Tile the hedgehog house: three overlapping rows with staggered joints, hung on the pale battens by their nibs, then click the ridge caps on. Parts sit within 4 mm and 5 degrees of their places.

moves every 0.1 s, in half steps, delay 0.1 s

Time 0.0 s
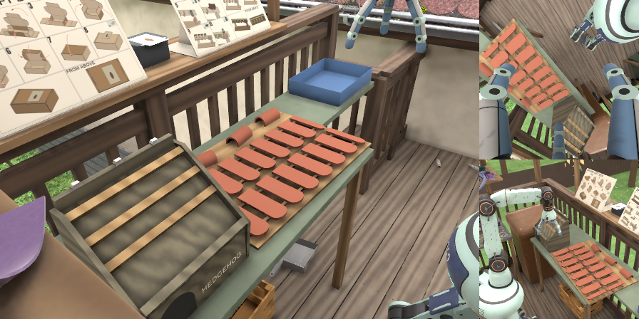C535 R576563457501600501468501405142t500418647i571541647m429541647e626503385

hold
B505498497
B517492489
B531485479
B541481473
B543480471
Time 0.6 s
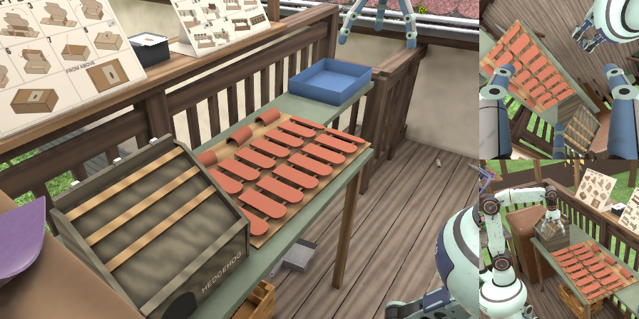C535 R572563465500600501464501407142t500418647i571541647m429541647e620503390

B537482475
B525488482
B510495493
hold
hold
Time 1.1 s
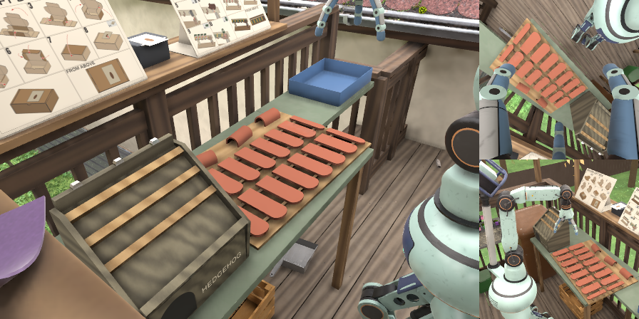C535 R565563481501600500458500409142t500418647i571541647m429541647e607503404

hold
hold
hold
hold
R503502499500502500500t500501500i499500500m501500500
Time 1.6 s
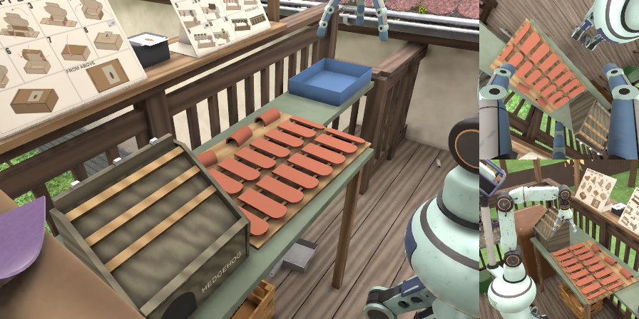C535 R566563480501600500458501409142t500418647i571541647m429541647e608503403

R503518507500510500500t500512500i490494500m510494500
R506538516500520500500
R509554523500528500500t500510499i491495499m509495499
R511564527500534500500t500507499i491495499m509495499
R513570528500536500500t500506500i490494500m510495500
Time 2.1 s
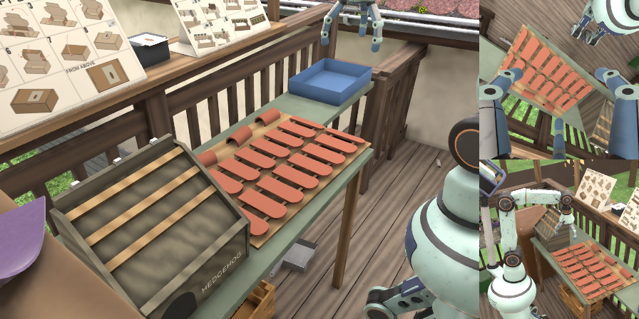C535 R568574484501600500440500420118t500432646i558534647m442534647e606503406

R513570528500538500500t500505500i490494500m510494500
R513570528500538500500t500506500i489494500m511494500
R513568528502536501500t500507500i490494500m510494500
R514570529503536499500t500508500i496497500m504497500
R513570528501538498500t500509500i496497500m504497500
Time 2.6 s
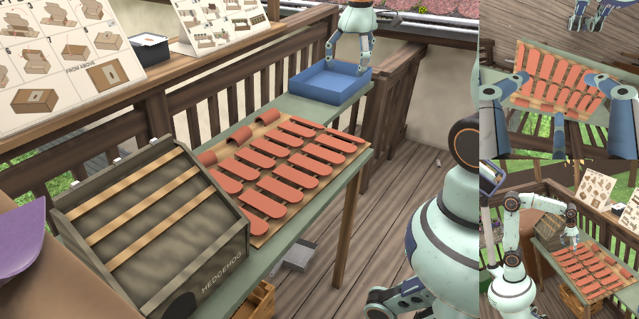C535 R571591491500600500418500442091t500441646i544525647m456526647e603504413

R513570528500538500500t500509500i497498500m503498500
R514570529500538500500t500504500i499500500m501500500
R514570529500538500500t500507500i486493498m514492498
R513570528502536501500t500504500i498500500m502499500
R513570528503536499500t500512499i487492498m513492498
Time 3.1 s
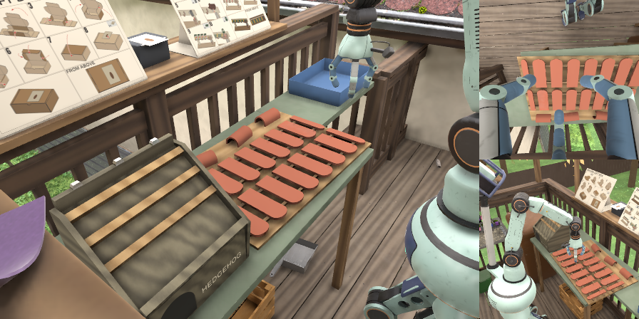C535 R575611499500600499403500475072t500452647i536521646m464521646e599507425

R513568528501538498500t500501500i505503501m495503501
R513570528500538500500t500498500
R513570528502536501500
R513570528502538501500
R513570528500538500500
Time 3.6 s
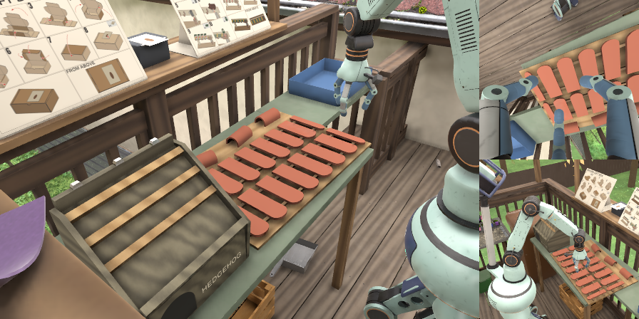C535 R579630506500600500400500510075t500454646i539523647m461523647e595512439

R513570528500536500500i501500500
R513568528500536500500
R514570529501538498500
R514570529503536499500
R513570528502538501500
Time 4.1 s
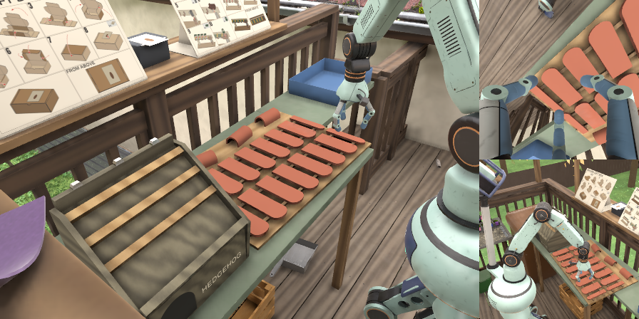C535 R582649514501600499410501544076t500454646i540523647m460523647e592522454

R511566527502536501500
R512558522500530500500
R509546518500524500500
R505526511503514499500
hold
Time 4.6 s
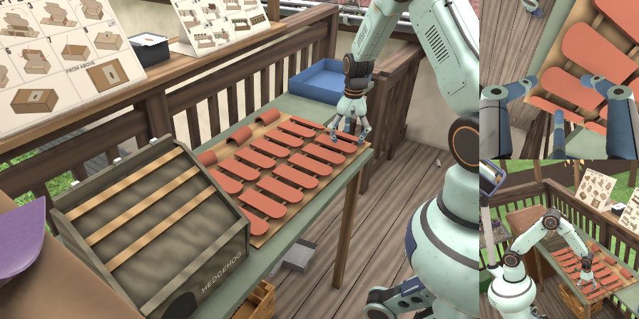C535 R585665520500600500426500568076t500454646i540523647m460523647e591533468

R501498498500500500500
hold
hold
hold
hold
R500516500
